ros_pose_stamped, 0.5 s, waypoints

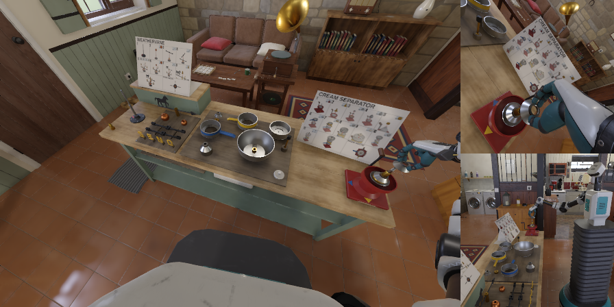R 518 -597 238, 1 -7 -100, 98 17 0, 25, tips 15 25 124, 23 65 125, 6 66 125, -10 43 56, -22 42 51. Base. Camera 72 6 733, 61 11 -79, 17 -99 -1
pose: {position: {x: 0.5179, y: -0.5969, z: 0.2378}, orientation: {x: 0.642, y: 0.765, z: -0.024, w: 0.028}}
gripper: {position: 0.0249}
thumb: {thumb_x: 0.0147, thumb_y: 0.0254, thumb_z: 0.1245}
index: {index_x: 0.0234, index_y: 0.0649, index_z: 0.1247}
middle: {middle_x: 0.0057, middle_y: 0.0656, middle_z: 0.1249}
ring: {ring_x: -0.0102, ring_y: 0.0426, ring_z: 0.0561}
little: {little_x: -0.0217, little_y: 0.0422, little_z: 0.0507}
base: {forward: 0.0000, left: 0.0000, turn_left: 0.000}

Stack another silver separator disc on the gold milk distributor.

pose: {position: {x: 0.5218, y: -0.5922, z: 0.1939}, orientation: {x: 0.642, y: 0.765, z: -0.024, w: 0.028}}
gripper: {position: 0.0100}
thumb: {thumb_x: 0.0164, thumb_y: 0.0383, thumb_z: 0.1211}
index: {index_x: 0.0227, index_y: 0.0596, index_z: 0.1232}
middle: {middle_x: 0.0055, middle_y: 0.0598, middle_z: 0.1230}
ring: {ring_x: -0.0096, ring_y: 0.0413, ring_z: 0.0567}
little: {little_x: -0.0211, little_y: 0.0420, little_z: 0.0508}
base: {forward: -0.0001, left: 0.0002, turn_left: 0.000}
